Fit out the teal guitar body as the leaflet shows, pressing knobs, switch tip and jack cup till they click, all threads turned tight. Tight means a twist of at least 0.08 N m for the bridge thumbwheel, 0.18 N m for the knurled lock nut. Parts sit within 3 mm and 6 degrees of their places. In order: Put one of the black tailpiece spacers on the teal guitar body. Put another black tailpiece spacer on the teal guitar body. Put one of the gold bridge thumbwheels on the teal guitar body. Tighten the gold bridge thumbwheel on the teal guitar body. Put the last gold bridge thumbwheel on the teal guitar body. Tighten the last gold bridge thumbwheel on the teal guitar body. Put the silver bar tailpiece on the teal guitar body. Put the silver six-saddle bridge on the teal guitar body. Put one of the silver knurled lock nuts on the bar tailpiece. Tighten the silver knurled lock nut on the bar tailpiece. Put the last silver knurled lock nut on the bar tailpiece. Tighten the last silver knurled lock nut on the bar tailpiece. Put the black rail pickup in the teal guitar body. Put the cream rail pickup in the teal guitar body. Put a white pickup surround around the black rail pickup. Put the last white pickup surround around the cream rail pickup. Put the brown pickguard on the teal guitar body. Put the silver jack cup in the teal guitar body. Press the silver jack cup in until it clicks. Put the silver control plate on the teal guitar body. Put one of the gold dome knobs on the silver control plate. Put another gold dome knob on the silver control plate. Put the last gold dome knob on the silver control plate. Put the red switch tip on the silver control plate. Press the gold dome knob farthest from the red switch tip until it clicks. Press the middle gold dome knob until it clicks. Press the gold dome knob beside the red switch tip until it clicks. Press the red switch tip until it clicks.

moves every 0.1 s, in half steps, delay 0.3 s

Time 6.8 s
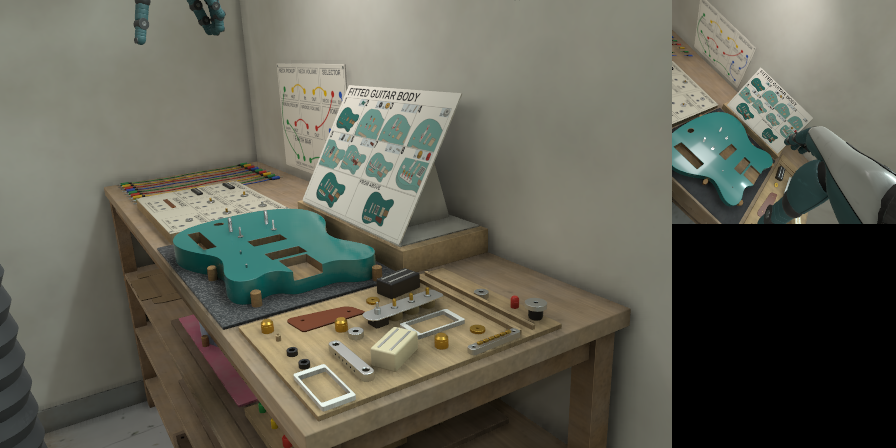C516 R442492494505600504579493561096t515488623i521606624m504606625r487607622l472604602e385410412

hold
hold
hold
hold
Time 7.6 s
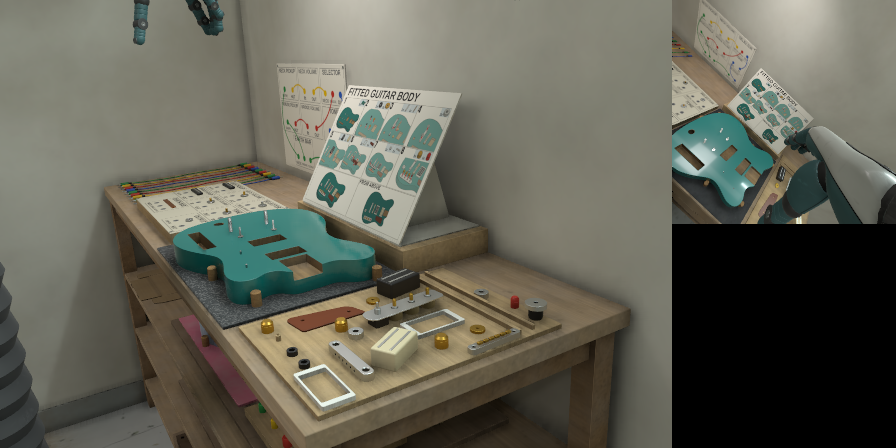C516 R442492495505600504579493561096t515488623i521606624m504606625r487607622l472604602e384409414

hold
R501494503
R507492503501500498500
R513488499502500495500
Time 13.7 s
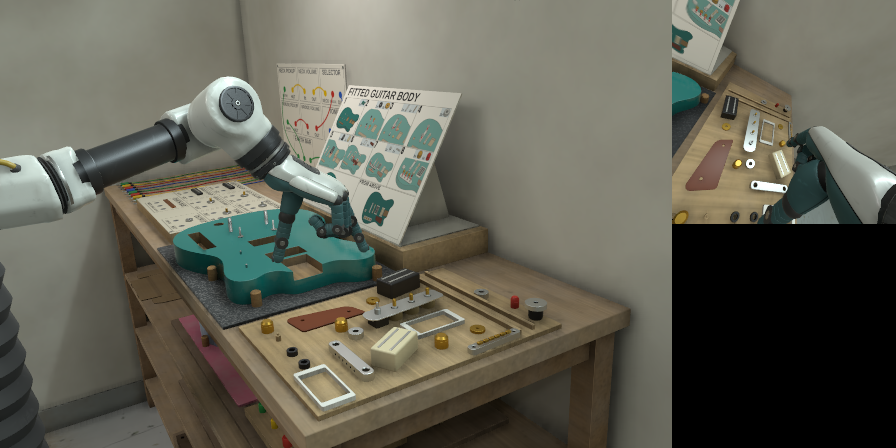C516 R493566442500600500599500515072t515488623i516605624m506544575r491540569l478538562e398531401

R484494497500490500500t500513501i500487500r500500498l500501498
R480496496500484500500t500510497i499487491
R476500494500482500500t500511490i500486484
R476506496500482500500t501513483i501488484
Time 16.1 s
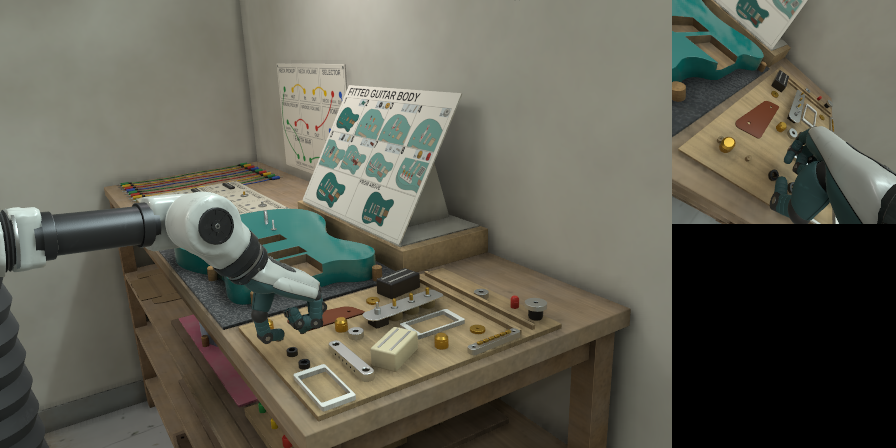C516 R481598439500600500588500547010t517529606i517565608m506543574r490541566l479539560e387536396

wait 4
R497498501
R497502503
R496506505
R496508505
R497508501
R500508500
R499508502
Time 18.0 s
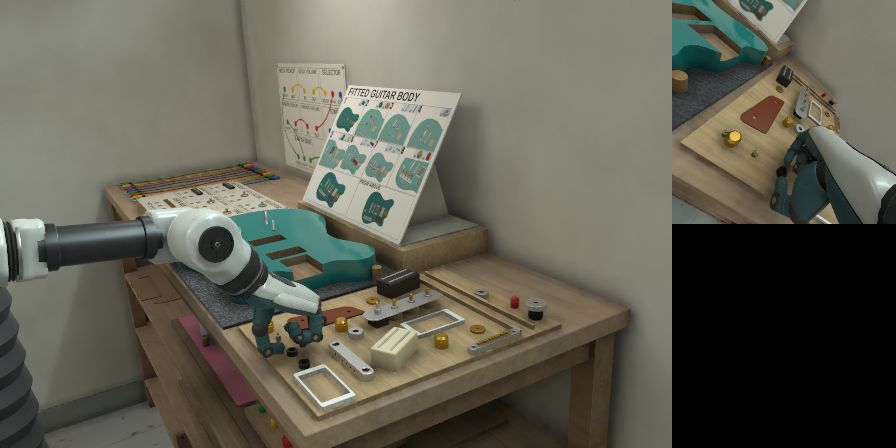C516 R481603439500600500588500547010t517529606i517565608m506543574r490541566l479539560e386539399

R497508501
R496508500500500500500
R497496501i500501501
hold
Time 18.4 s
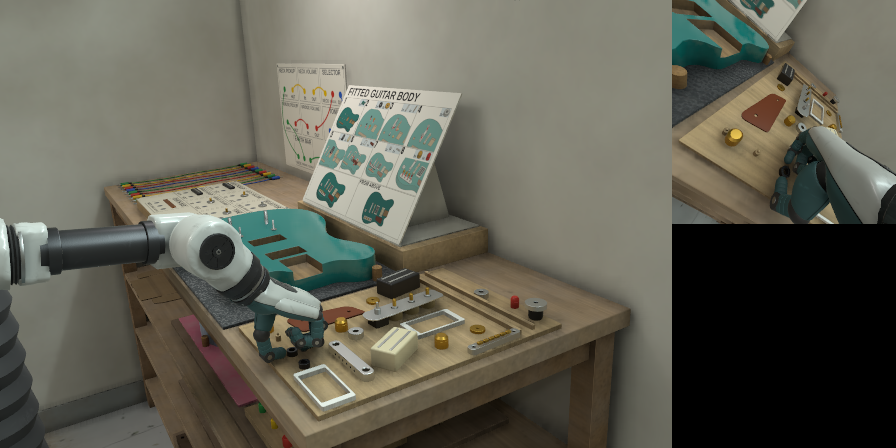C516 R481605439500600500588500547010t517529606i518564607m506543574r490541566l479539560e386540401

Ri500501501
hold
hold
hold
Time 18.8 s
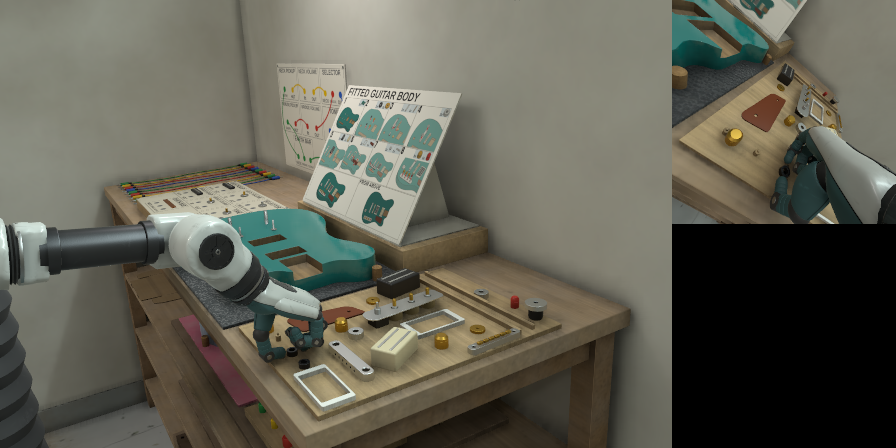C516 R481605439500600500588500547010t517529606i518565608m506543574r490541566l479539560e386540401

R497498501t500505500i500495500
R498498499
hold
Rt500502500i500495500
Rt500499499i500498499r500500499l500500499
Rt501501498i501497498m500500497r500500497l500500497
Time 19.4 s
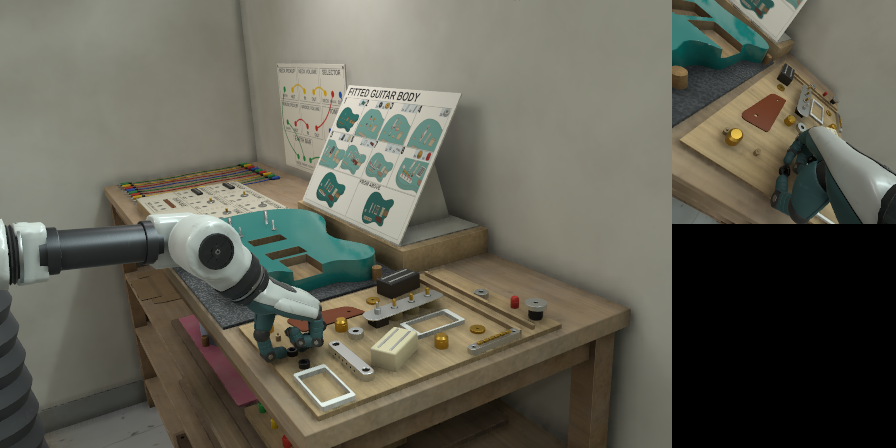C516 R481605439500600500588500547005t517532606i518562608m506543574r490541566l479539560e385540401

Rl501500497
Ri500498499m500500497r500500497
Rt500501500i500498500m500500497r500500497l501500498
Rt499501500m500500497
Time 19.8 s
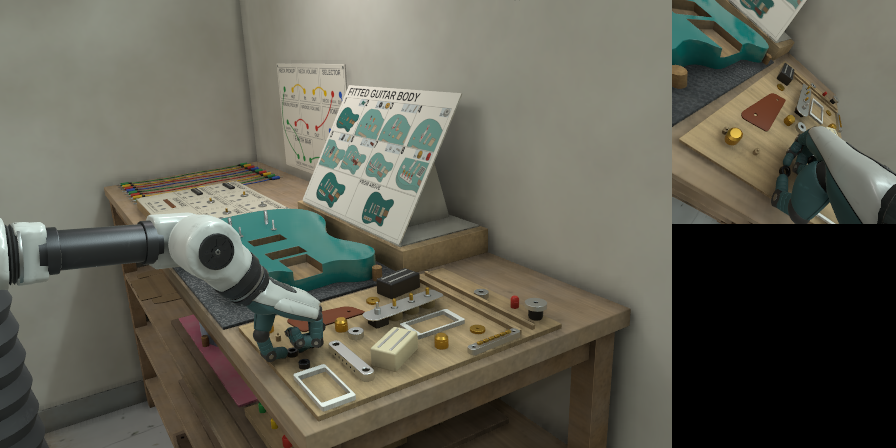C516 R481605439500600500588500547004t518532606i518560607m506543572r490541565l479539558e385540400

Rr500501498l500501498
R499494502
R498480504
R498462510500498500500
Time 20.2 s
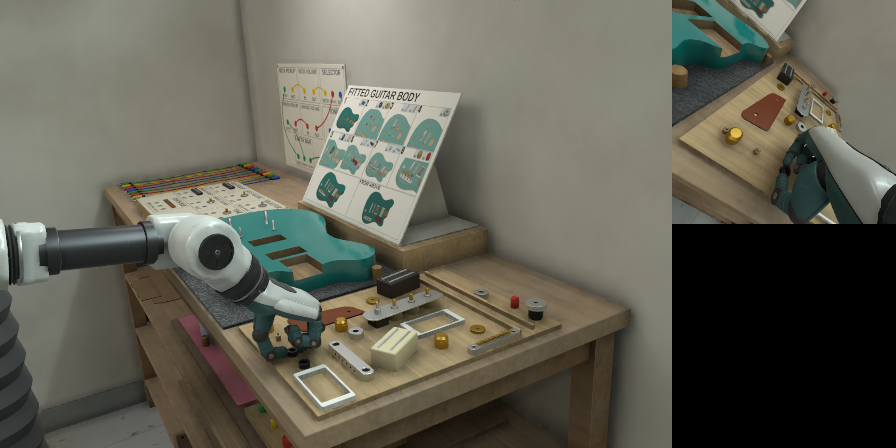C516 R481605439500600500588500547004t518533606i518560608m506543569r490540562l479539556e385540400

R493440530500494500500
R489430554500492500500
R485438579500488500500
R484450596500486500500
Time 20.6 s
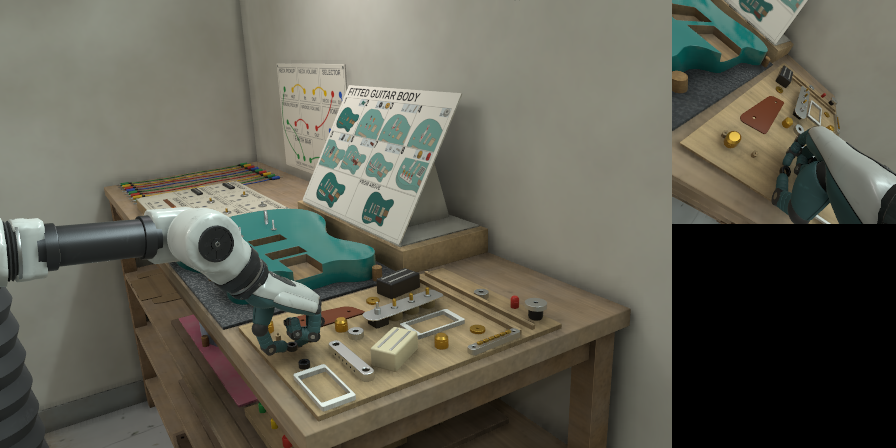C516 R481602440500600500588500548003t517533606i518560608m506543568r490541561l479540555e386538399

R482462606500484500500
R482470610500482500500
R483476608500482500500
R482480610502482501500
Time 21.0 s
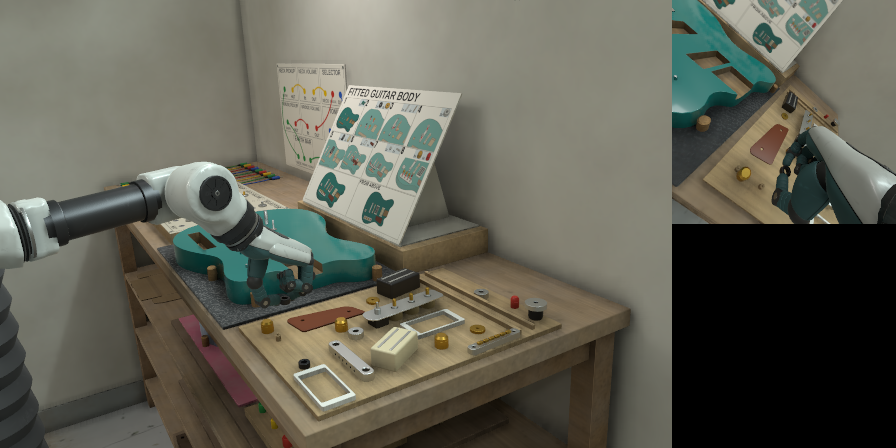C516 R478589454500600500584500554003t517533606i518560608m506543568r490541561l479540555e387540402

R481484607500482500500
R480486609500482500500
R480488609500482500500
R479490611500482500500
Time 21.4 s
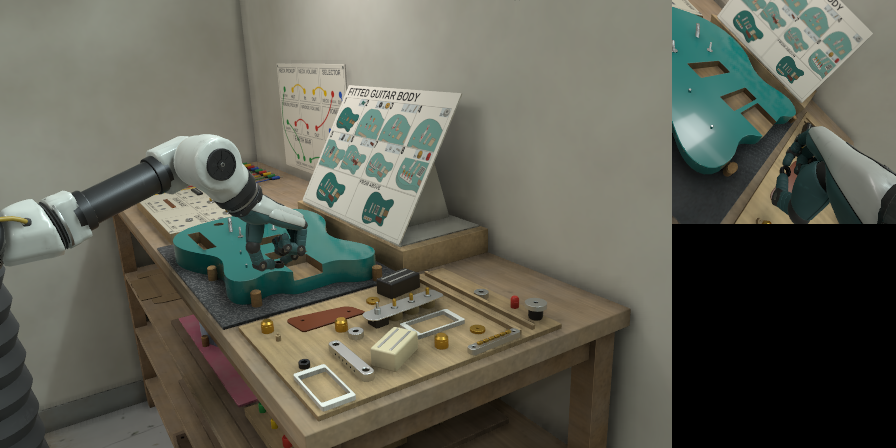C516 R474584479500600500575500566003t517533606i518560608m506543568r490541561l479540555e387551428

R480492609500484500500
R480492609500484500500
R480492609500482500500
R481494607501482498500
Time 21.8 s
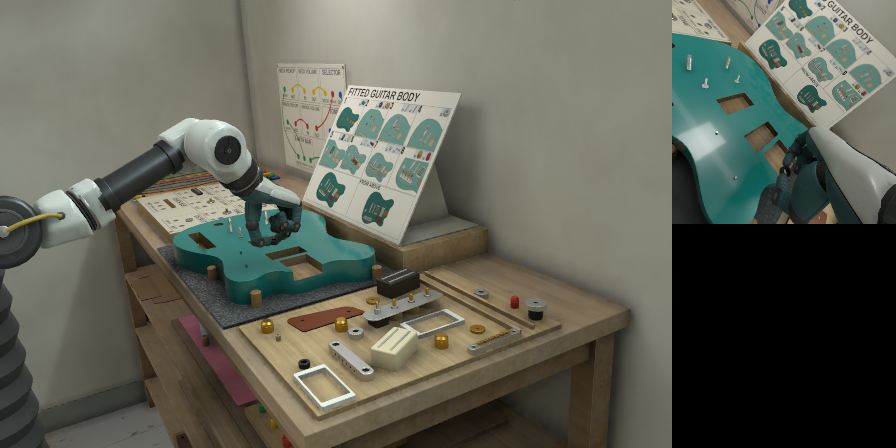C516 R470583499500600500567500574003t517533606i518560608m506543568r490541561l479540555e386552445

R481496607501482498500
R479496607500484500500
R480496609500484500500
R480498609501482498500
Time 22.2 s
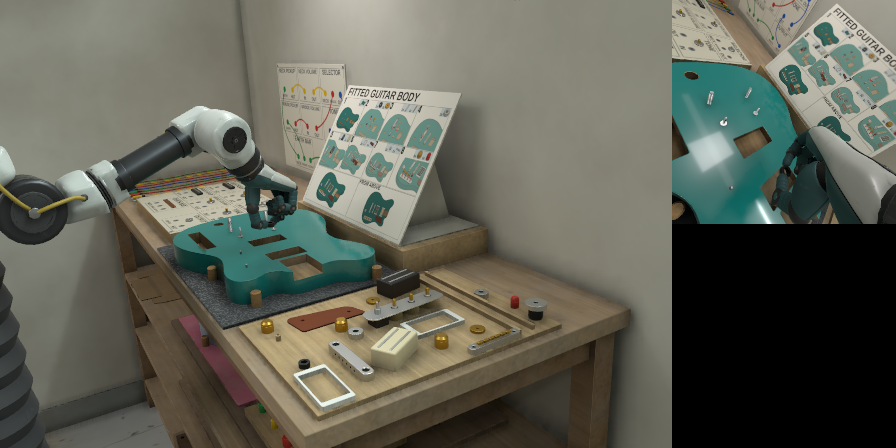C516 R467582522500600500557500582003t517533606i518560608m506543568r490541561l479540555e385549466

R479500607501482498500
R478504604501484498500t500502500i500497499
R483506584501488498500t501502499i501496498r500500499
R489508561500490500500t501503499m500501499l500500499
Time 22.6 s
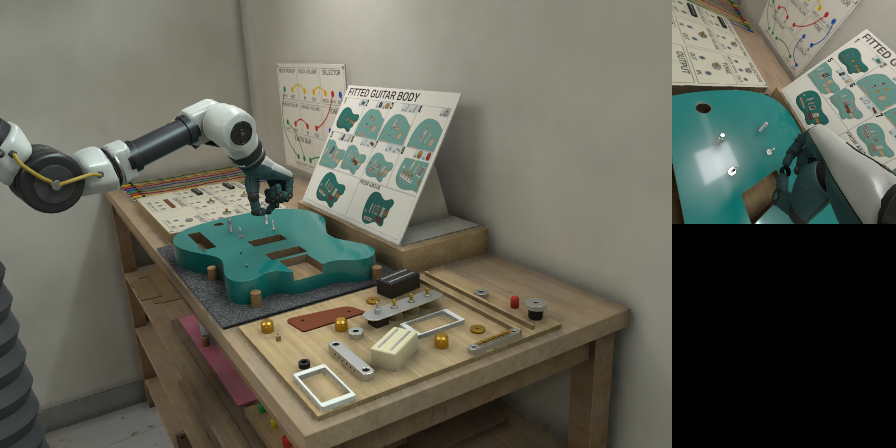C516 R462582548500600500545500589003t517533606i518560608m506543568r490541561l479540555e386539486

R493504532i501496498m500501498r500501498
R495498511t500504498l500501498
Rm500500498r500501498
hold
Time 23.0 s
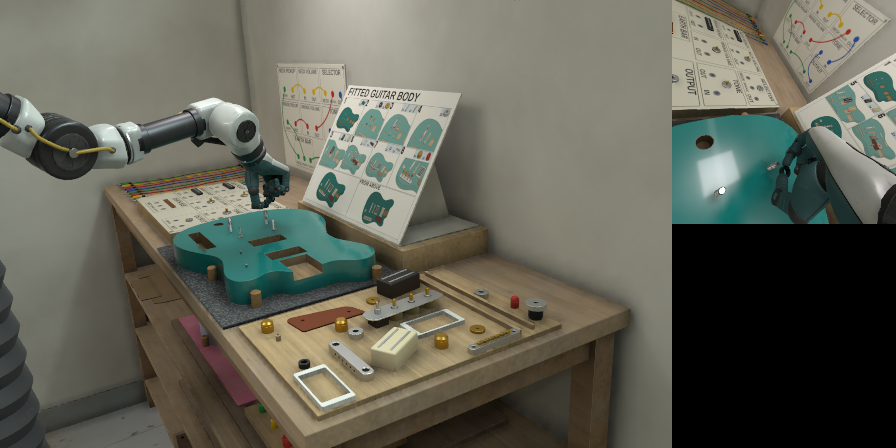C516 R460584563500600500537501593004t518533606i518559608m506544568r490541560l479540554e389531493

hold
R497498501
hold
R497496501
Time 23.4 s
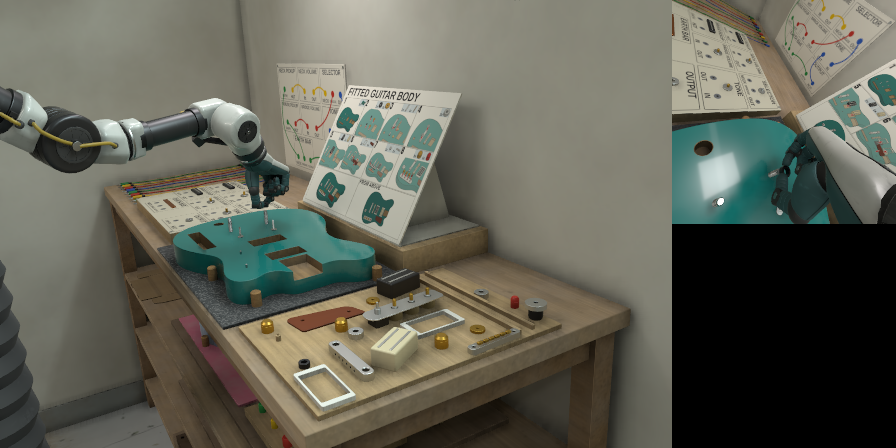C516 R459584564500600500537500593004t518533606i519559608m506544565r490542558l478541553e389530494

hold
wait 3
R496496498
hold
hold
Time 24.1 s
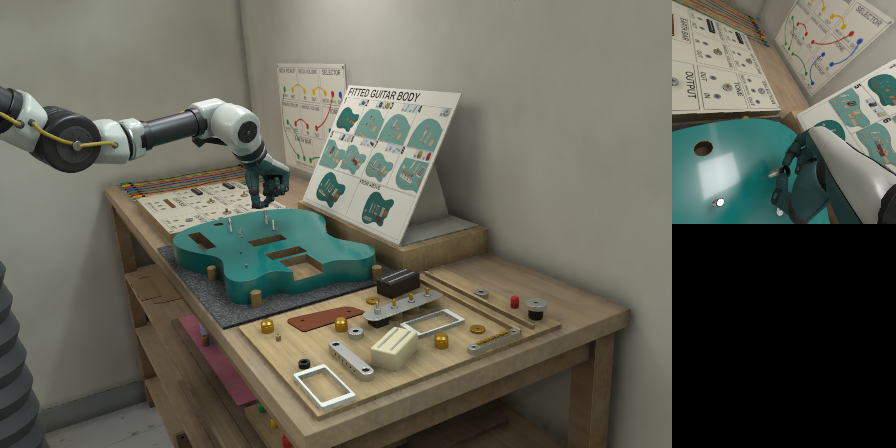C516 R459584565500600500537500593004t518533606i519559608m506544565r490542558l478541553e389530494

hold
R498498504501500498500
R499500508
hold
hold
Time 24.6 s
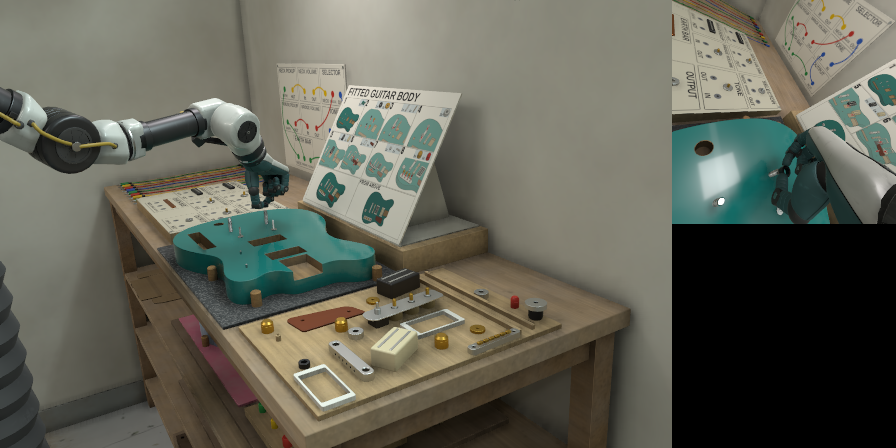C516 R459584564500600500537500593004t518533606i519559608m506544565r490542558l478541553e389530494

hold
hold
hold
hold
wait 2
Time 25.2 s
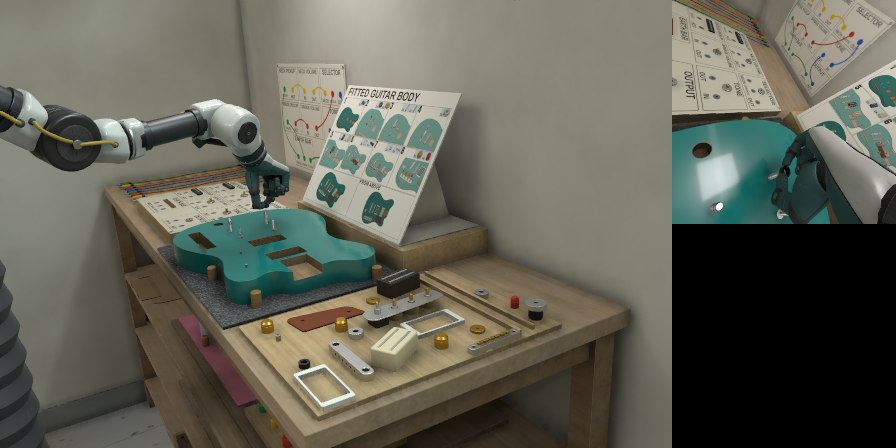C516 R459585565500600500537500593004t518533606i519559608m506544565r490542558l478541553e389529495

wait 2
R497500501
R497504501
R497506501
R496506498
R498506499
R498508499
R497508501
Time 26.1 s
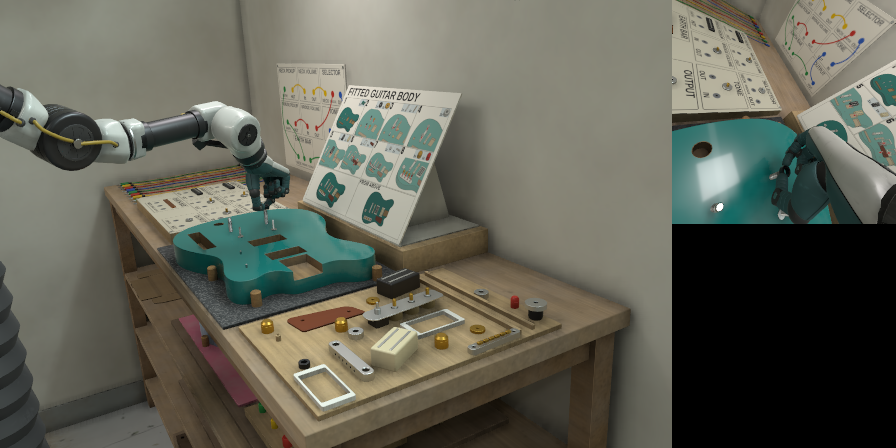C516 R459586566500600500537500593004t518533606i519559608m506544565r490542558l478541553e389529495

R495508502t500503499
R496510500
R497496501i500497499
Rm500500499
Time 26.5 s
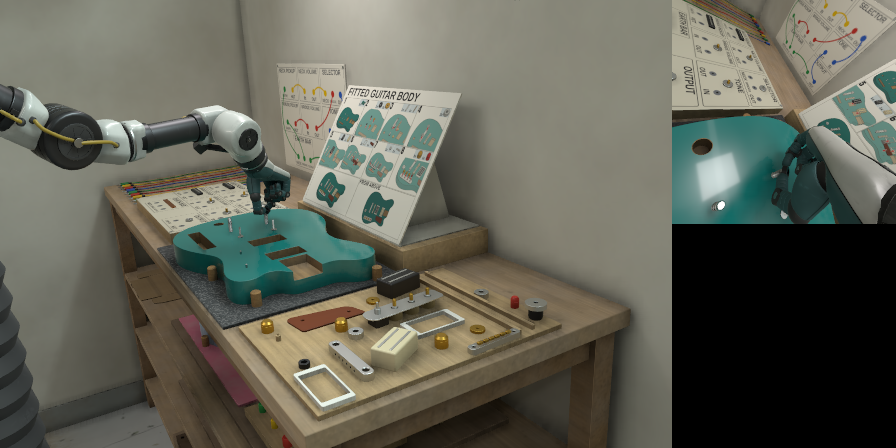C516 R460588565500600500537500593002t518534606i519558607m506544565r490542558l478541553e390528495

Rt500503499
Rt501504498
hold
Rt500503499
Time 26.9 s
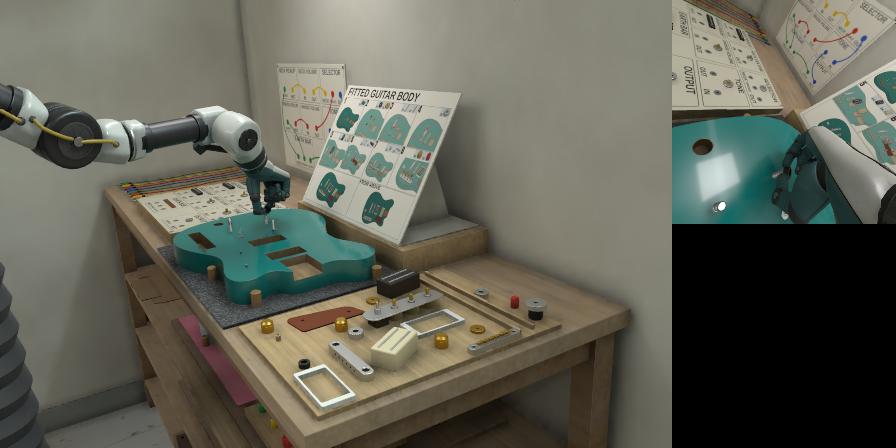C516 R459588566500600500537500593002t518533606i519557607m506544565r490542558l478541553e390528495

R496498500
R496500500t500501500i500499500m500500501
R496502500499500502500t500502500m500500502r500500501l500499501
R496506500t500502499i500498499
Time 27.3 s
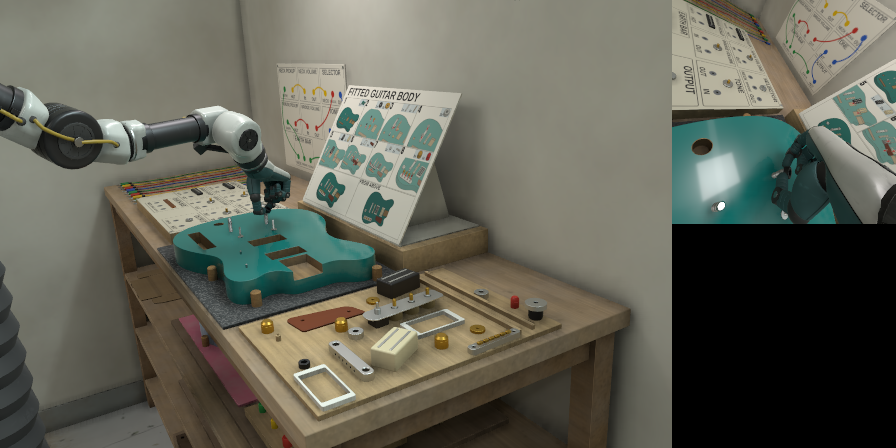C516 R460588565500600500537500593002t518534606i519557607m506544564r490542558l478541553e390528495

R496510500t500503499
R497510501t500503499i501496499
R497504501i500498500m500500499r499500499l501501499
R497504501t500501500m500501500r499500500l501500500
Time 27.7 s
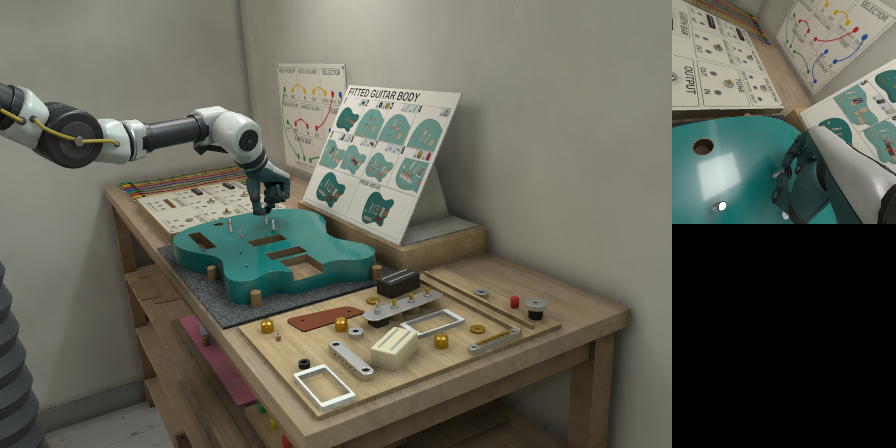C516 R459589565499600500537500593001t518535606i519557607m506544566r490542559l478540553e390528495

R497508501m500500501
R498508499t500502500i500499500r500499501l500500501
R498506499l500500501
R498506499m500500501r500500501
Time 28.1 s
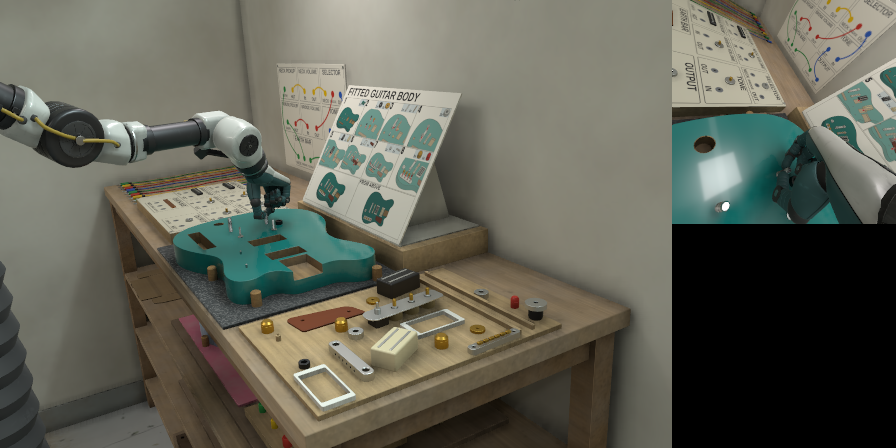C516 R459591566499600500537500593000t518536605i519555607m506544566r490542558l479541553e391528495

R497506501r500500501
R497508501m500500501
R497508501
R497494501i500498499
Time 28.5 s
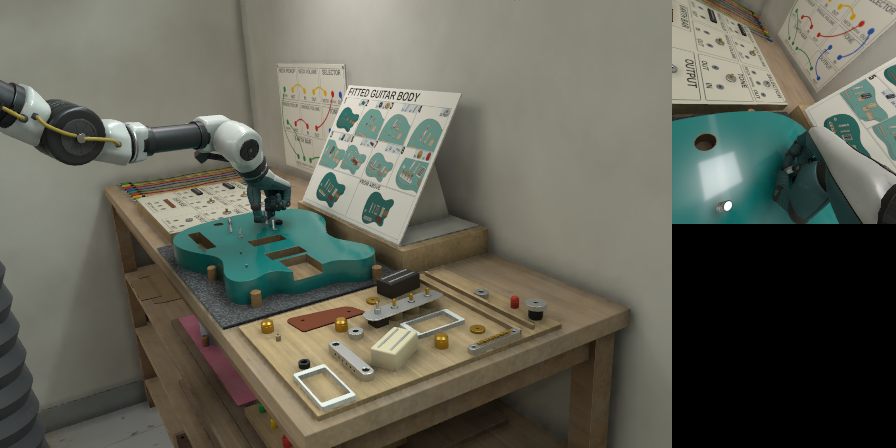C516 R459593565500600500537500593000t518536606i519555607m506544567r490541560l478540554e391527495

Rt499503499r500500499
Rm500500499
Rl501500499
hold
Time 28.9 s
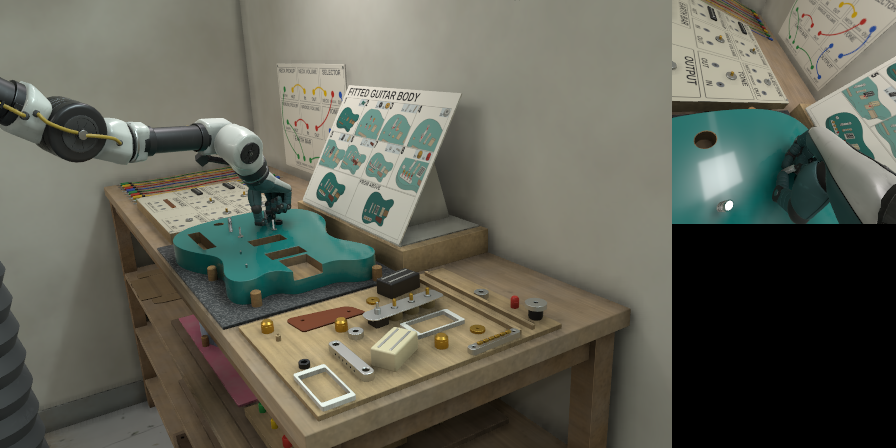C516 R459594565499600500537500593000t518536606i519555607m506544568r490541560l478540554e392526495

hold
Rt500502499i500499500
Rt500501500i500499500l500500501
Rt500498500i500502500
R496496500t500496500i500504499
Rt500492499i499509500m500500501r500500501
R496498498i499508500m500499503r500500502l500500502
Rt500497500i499506501m500498505r500500503
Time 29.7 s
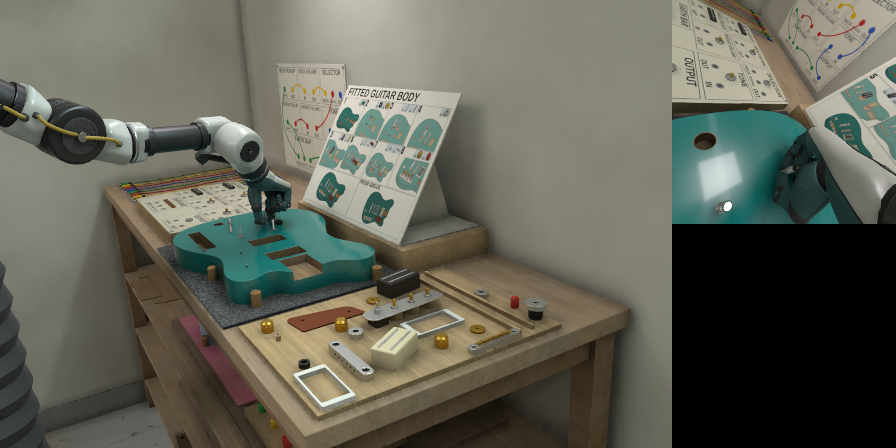C516 R459593566500600500537500593001t518534607i519556607m506544567r490541559l478540554e391527495

Rm500498506r500501503
R496490500t500501500m500500505r500500502l500500502
R496472500m500501505r500500502
R498458499500506500500m500502504
